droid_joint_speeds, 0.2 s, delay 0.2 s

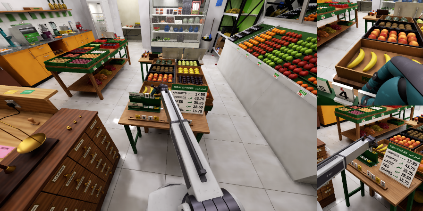R joints -11 88 291 21 -45 22, 927 258 165, 4 57 -82, 99 -13 -4, 1, tips 15 39 122, 24 54 121, 6 55 122, -8 29 65, -17 31 57. Torso joints 653. Base. Camera 37 173 838, 73 1 -68, 2 -100 0

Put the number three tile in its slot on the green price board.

[0.00, 0.00, 0.000, 0.00, 0.00, 0.00, 0.96, -0.002, -0.006, 0.001, 0.000, 0.000, 0.000, 0.000, 0.005, 0.000, 0.000, 0.000, 0.000, 0.000, 0.000, 0.000, 0.000, 0.000, 0.000, 0.00]
